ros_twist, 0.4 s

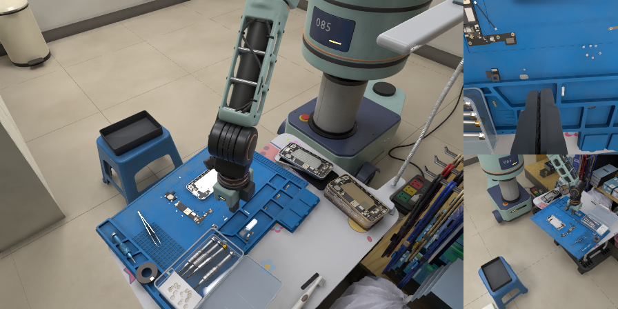R 672 184 446, 0 0 -100, -96 -28 0, 1. Camera 945 521 1083, -44 -55 -71, -77 63 -1

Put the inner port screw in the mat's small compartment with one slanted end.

twist: {linear: {x: -0.002, y: 0.019, z: -0.019}, angular: {x: 0.01, y: -0.01, z: -0.15}}
gripper: {position: 0.000}
